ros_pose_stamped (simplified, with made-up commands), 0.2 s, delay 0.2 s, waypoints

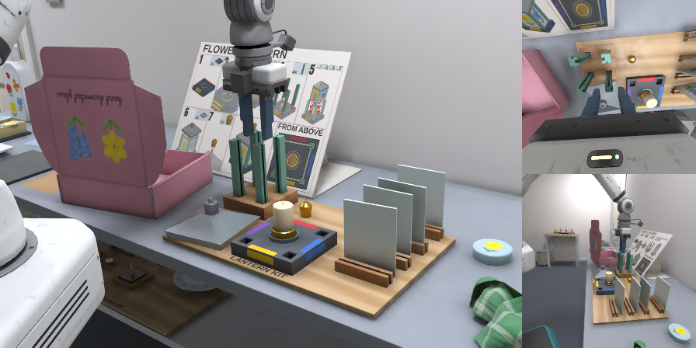R 573 -246 175, 0 0 -100, -52 -85 0, 32. Base. Camera -460 -426 488, 92 16 -35, 15 -99 -6
pose: {position: {x: 0.5734, y: -0.2458, z: 0.1747}, orientation: {x: -0.963, y: 0.270, z: 0.000, w: 0.001}}
gripper: {position: 0.0323}
base: {forward: 0.0000, left: 0.0000, turn_left: 0.000}

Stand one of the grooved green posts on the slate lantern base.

pose: {position: {x: 0.5734, y: -0.2460, z: 0.1751}, orientation: {x: -0.964, y: 0.266, z: 0.000, w: 0.002}}
base: {forward: -0.0003, left: 0.0000, turn_left: 0.000}
